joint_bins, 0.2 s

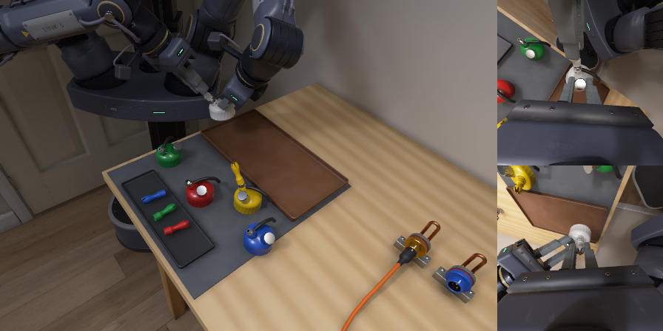R joints -4 74 86 84 -63 72 -55, 371 214 169, -16 58 -80, -66 -67 -35, 15. L joints 10 22 -3 87 0 98 -117, 373 275 143, -45 -38 -81, -87 39 30, 21. Torso joints 461. Camera 986 299 545, -71 5 -70, -1 100 8

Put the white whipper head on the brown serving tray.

127 120 118 128 139 120 207 1 128 128 128 128 128 128 128 0 128
